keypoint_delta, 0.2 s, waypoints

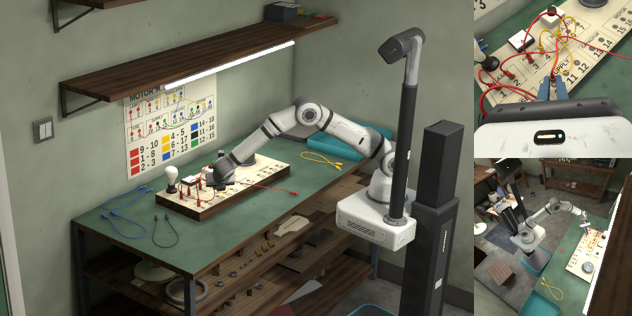R -68 1241 2546, -12 69 71, 98 0 17, 12. Base. Camera 1337, 0 40 92, 100 -1 0

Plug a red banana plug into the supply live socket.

R500503501512502500489502496
